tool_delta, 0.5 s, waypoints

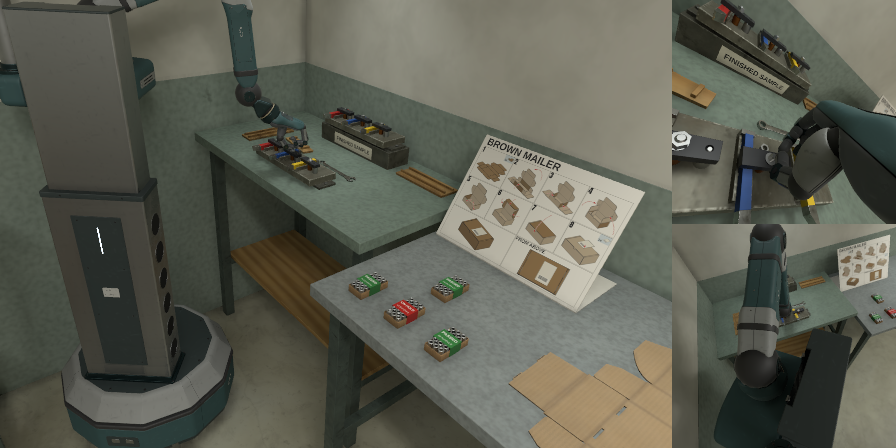R -102 619 1545, 12 99 7, 98 -13 17, 0, tips 18 39 107, 20 51 108, 6 43 74. Base. Camera 1536, 2 50 87, 100 -4 0

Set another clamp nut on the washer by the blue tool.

R527497481500500500513t500489500i498515500m500500501 B500500500
